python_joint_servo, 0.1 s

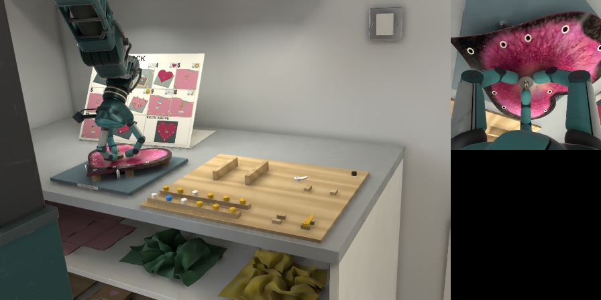R joints -37 45 33 20 -113 31, 423 305 901, 1 1 -100, 99 14 1, 29, tips 0 -23 136, 20 11 136, -20 11 136. Torso joints 800. Base. Camera -411 -641 1314, 77 55 -32, 56 -82 -7
arm.servo_j([-0.649, 0.792, 0.576, 0.350, -1.966, 0.547])
arm.gripper.move(0.029)
arm.move_thumb(0.000, -0.023, 0.136)
arm.move_index(0.020, 0.011, 0.136)
arm.move_middle(-0.020, 0.011, 0.136)
torso.move(0.800)
base.move(0.000, 0.000, 0.000)

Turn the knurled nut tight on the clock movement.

arm.servo_j([-0.713, 0.845, 0.469, 0.066, -1.984, 0.103])
arm.move_thumb(0.000, -0.022, 0.136)
arm.move_index(0.020, 0.012, 0.136)
arm.move_middle(-0.020, 0.012, 0.136)
